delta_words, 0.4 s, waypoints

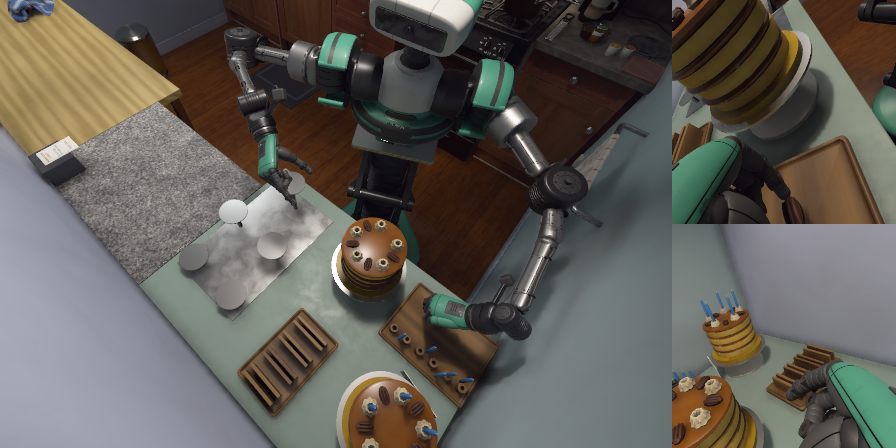R -79 610 458, 70 65 -29, -35 -3 -94, 60, tips 15 -5 124, 15 98 125, 6 44 74, -10 40 66, -22 39 60. L 278 826 198, -1 100 -1, 87 0 -49, 16, tips 15 -26 124, 16 -70 125, 6 -44 67, -10 -41 60, -22 -40 54. Base. Camera 887, 1 87 50, 100 -1 0

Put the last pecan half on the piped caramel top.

R away 1 tipaway 0 open 1t500500500m500500499r500500499l500500500 L left 35 up 126 away 60 ccw 25 close 14t501495499i501505499m500500500r500500500l500500500 B500500500
